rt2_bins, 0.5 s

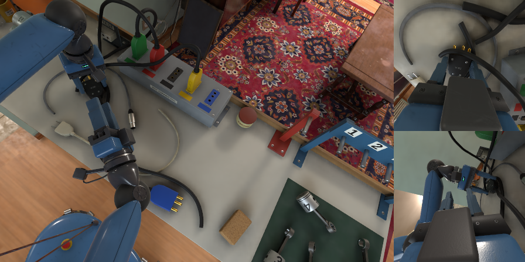R 508 112 1010, 47 87 14, 39 -6 -92, 34. L 575 249 904, -5 3 -100, 91 -40 -5, 55. Camera 392 -179 1485, 40 15 -90, 58 -80 13

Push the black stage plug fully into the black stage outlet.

0 128 128 128 128 128 128 162 124 119 131 128 128 128 158
